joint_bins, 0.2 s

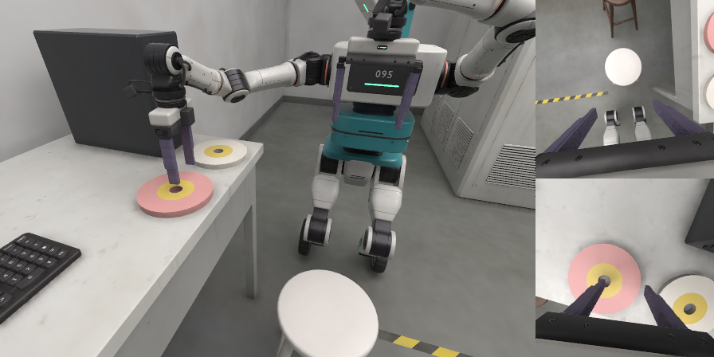R joints 81 42 -45 50 -122 113 -102, 568 -466 845, 0 0 -100, -99 -17 -1, 90. L joints 124 1 -97 67 124 -98 67, 439 -42 984, 0 0 -100, 0 -100 0, 128. Torso joints 195. Camera 1083 -83 1191, -82 -25 -52, -30 96 1

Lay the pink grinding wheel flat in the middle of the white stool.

123 129 128 131 129 124 129 179 128 128 128 128 128 128 128 255 128
